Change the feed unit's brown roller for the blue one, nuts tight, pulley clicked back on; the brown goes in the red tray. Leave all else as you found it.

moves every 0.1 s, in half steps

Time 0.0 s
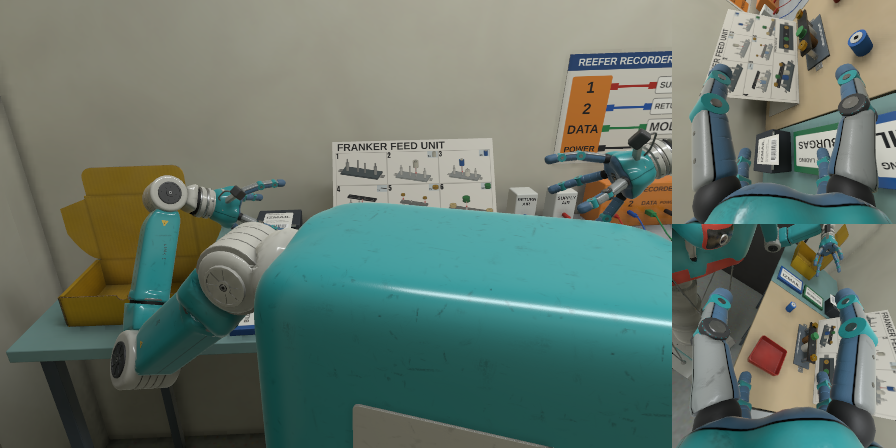C523 R597568429411546506514513598126t500427623i572500623m500572623r428500623e668592378 L463588472581536546542519411126t500573623i573500623m500427623r427500623e418624402

R499498499 L499498499
B499500503
B497500513
R500496497 L500496497 B493500527
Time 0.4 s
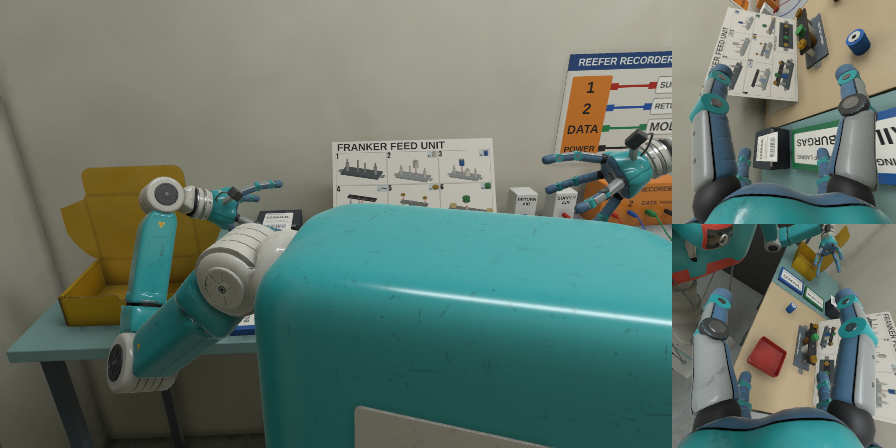C523 R596568429411545505513514598126t500427623i572500623m500572623r428500623e668592379 L462588471580536547543519412126t500573623i573500623m500427623r427500623e417624400

R498496496 B490500540
L497496494 B487501550
R499498501 B485502560
L499498499 B483503571
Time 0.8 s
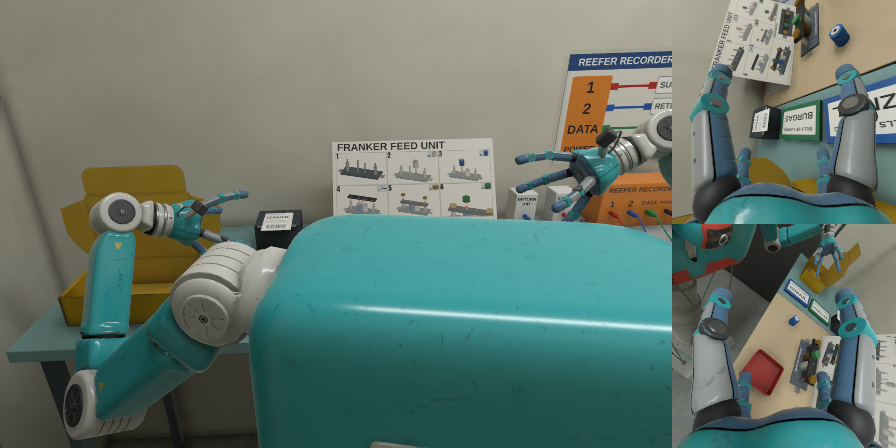C523 R583568431411545492498513599126t500427623i572500623m500572623r428500623e663592390 L445588452573536558555519419126t500573623i573500623m500427623r427500623e412624379

B481504579
R499498499 B480506587
L499498499 B480507594
B480508598
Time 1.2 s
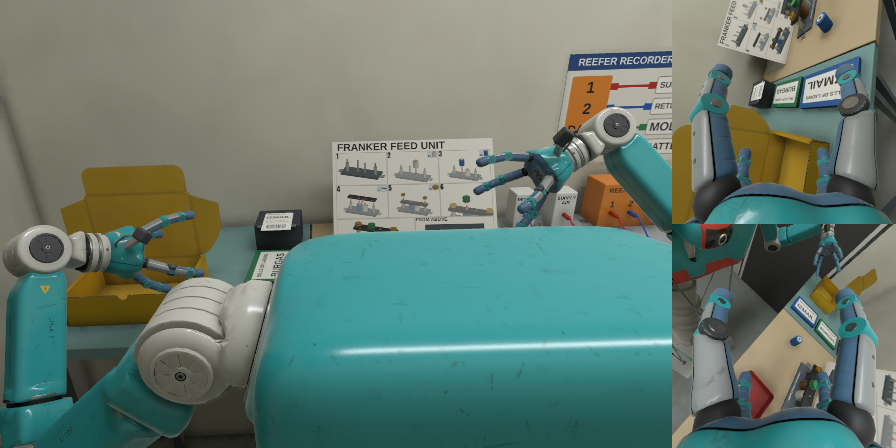C523 R567568430414546475479513597126t500427623i572500623m500572623r428500623e653592405 L426588424560536571570519431126t500573623i573500623m500427623r427500623e409624347

B481509595
B482511590
B484513582
B487514573
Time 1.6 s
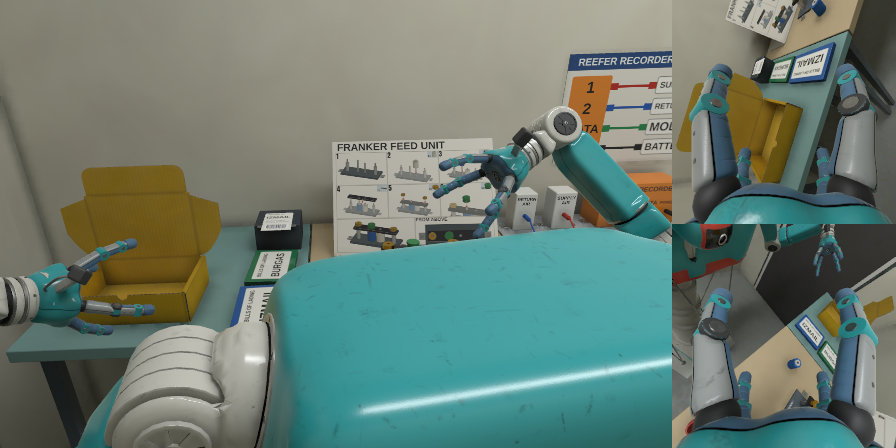C523 R551568428420546460462513592126t500427623i572500623m500572623r428500623e641592419 L415588396546536581581519445126t500573623i573500623m500427623r427500623e411624316

B491516561
B495517544
R501498501 L500498503 B498518527
hold
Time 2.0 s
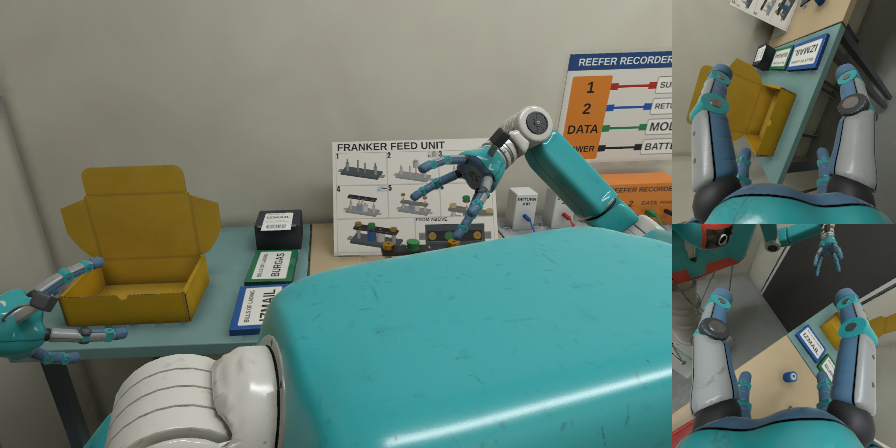C523 R544568427424545454454514588126t500427623i572500623m500572623r428500623e632592427 L410588384539536584586519452126t500573623i573500623m500427623r427500623e415624301

L503496500
hold
L501498499
R501498499
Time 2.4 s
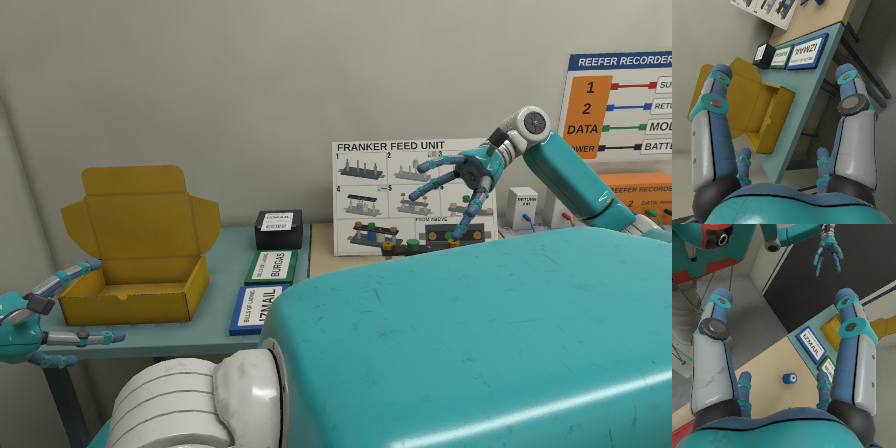C523 R543568427424545453454513588126t500427623i572500623m500572623r428500623e631592427 L410588383538536585586519453126t500573623i573500623m500427623r427500623e415624299

hold
hold
hold
R501498499
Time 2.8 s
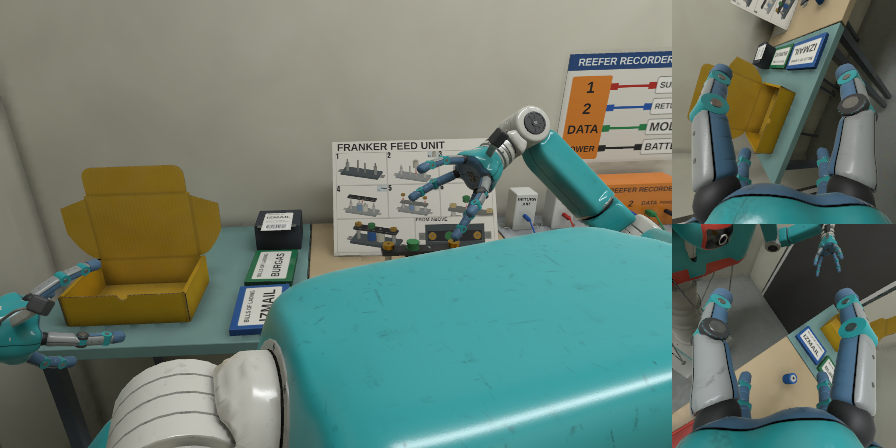C523 R543568427424545453453513587126t500427623i572500623m500572623r428500623e631592427 L410588382538536585586519453126t500573623i573500623m500427623r427500623e415624299

B500500500
R500498500
R496496499501502501500
R491498510503506503500 L502498504
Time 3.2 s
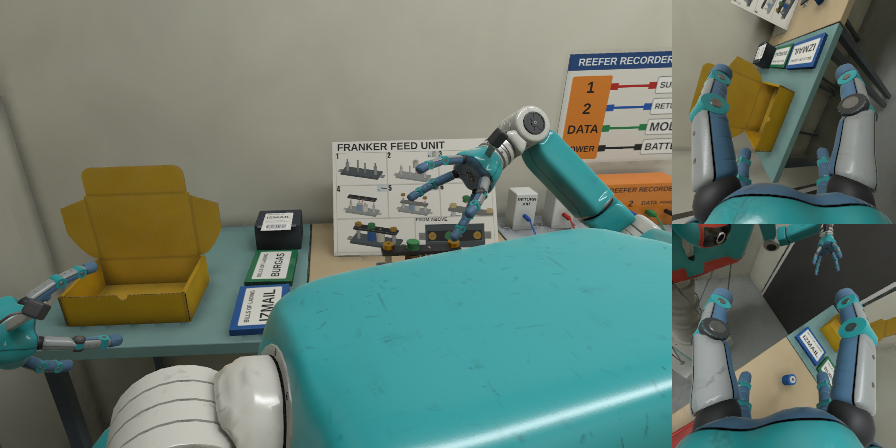C523 R542568427424545453454513588126t500427623i572500623m500572623r428500623e631592428 L410588381537536585587519454126t500573623i573500623m500427623r427500623e416624297

R487500518504510504500e507496498 L500500508
R485498516506512505500e510492498 L501496501500502500500
R481496521509514505500e507490501
R474498531512516508500e503490503 L501498496500500500500
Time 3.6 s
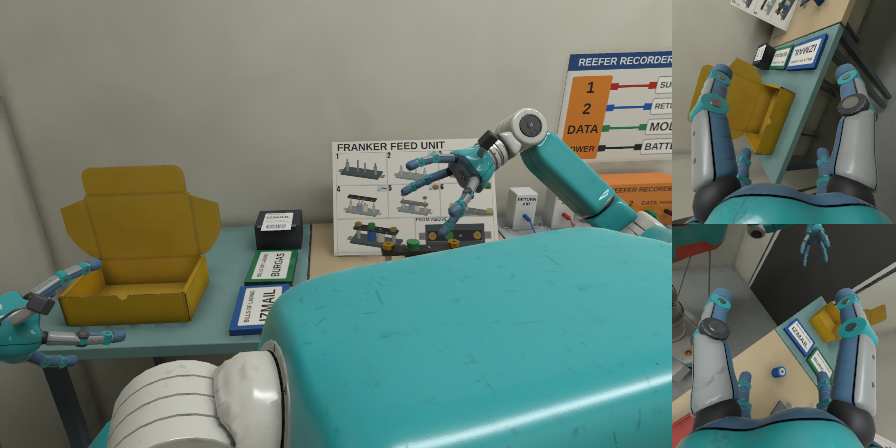C523 R538568432418544464462506592126t500427623i572500623m500572623r428500623e632590428 L410588383539536585586519453126t500573623i573500623m500427623r427500623e415623299

R469498540513518509500e503490503
R469496542516520512500e504488501 L500498497
R469494545520522513500e507486501 L500496494
R470494554523522513500e507486501 L500498494
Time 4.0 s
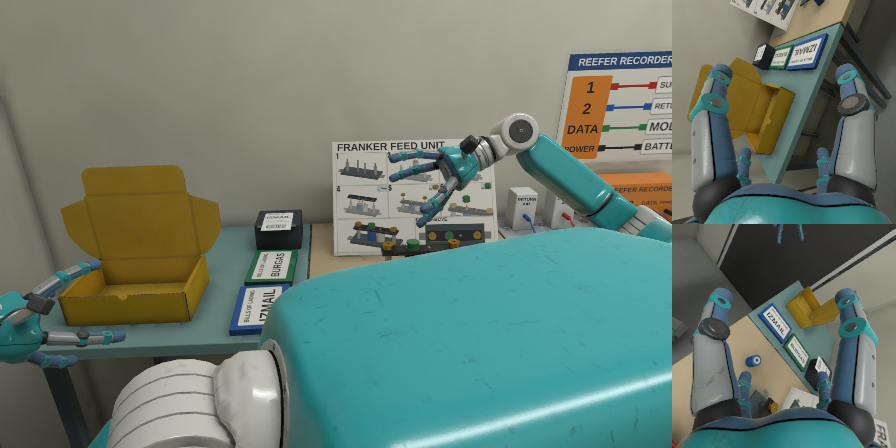C523 R531568443410540482477491597126t500427623i572500623m500572623r428500623e633587428 L410588382539536585586519453126t500573623i573500623m500427623r427500623e415624299

R471494558526524513500e507484501 L500498497
R476490562530526514500e508484500
R480486563536524517500e511482500
R483480563540524518500e511482500
